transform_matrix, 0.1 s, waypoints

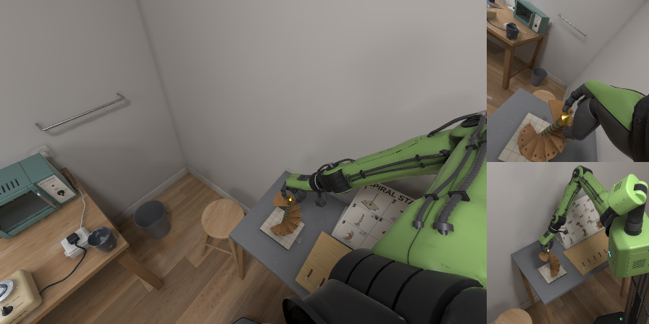R 396 -394 241, 1 0 -100, 95 31 1, 14, tips 7 26 124, 24 67 125, 7 45 69, -11 42 62. Base. Head -29 46. Camera 121 -39 859, 61 -33 -72, -48 -88 0
matrix: -0.309 0.951 0.012 0.396 0.951 0.309 -0.001 -0.394 -0.005 0.012 -1.000 0.241; gripper: 0.014; thumb: 0.007 0.026 0.124; index: 0.024 0.067 0.125; middle: 0.007 0.045 0.069; ring: -0.011 0.042 0.062
base: 0.000 0.000 0.000
head: -0.499 0.801

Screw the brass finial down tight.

matrix: -0.309 0.951 0.019 0.397 0.951 0.309 0.010 -0.394 0.004 0.021 -1.000 0.242; gripper: 0.000; thumb: 0.003 0.038 0.124; index: 0.027 0.055 0.124
base: 0.000 0.000 0.001
head: -0.491 0.802
